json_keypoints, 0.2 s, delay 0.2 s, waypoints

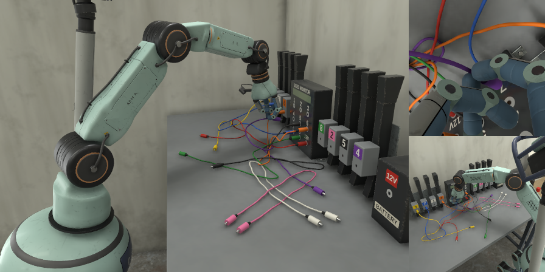R 552 309 99, 24 5 -97, 94 22 25, 13, tips 0 28 102, 8 -1 135, -5 -3 135. Base. Camera 199 -788 447, 9 94 -33, 99 -12 -6
{"arm": {"points": [522.7, 302.6, 215.6, 536.4, 305.3, 95.4, 567.1, 312.5, 103.4], "thumb": [0.0, 28.2, 102.4], "index": [8.4, -1.3, 134.9], "middle": [-5.1, -3.3, 134.5]}, "base": [0.0, 0.0, 0.000]}

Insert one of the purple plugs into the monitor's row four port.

{"arm": {"points": [543.3, 298.4, 209.4, 552.5, 297.5, 88.5, 586.1, 297.8, 96.0], "thumb": [0.0, 28.7, 102.0], "index": [-7.5, -3.1, 124.1], "middle": [8.7, -4.5, 125.1]}, "base": [0.0, 0.1, 0.000]}
